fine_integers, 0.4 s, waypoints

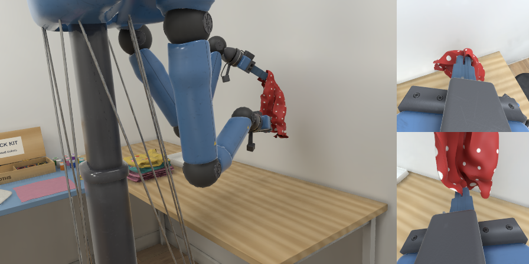R 521 90 1077, 78 51 -35, 59 -79 15, 2. L 560 151 1274, 82 -16 -55, -28 -95 -14, 2. Base. Camera -304 -1041 1368, 42 88 -20, 89 -44 -7
52056,9010,107688,-22445,-8738,-16303,179,56021,15082,127389,27168,-5002,14798,195,0,0,0

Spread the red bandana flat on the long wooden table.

53188,6781,108688,-23041,-11870,-15602,189,56008,17318,126889,27945,-8106,13972,0,8,-20,-5
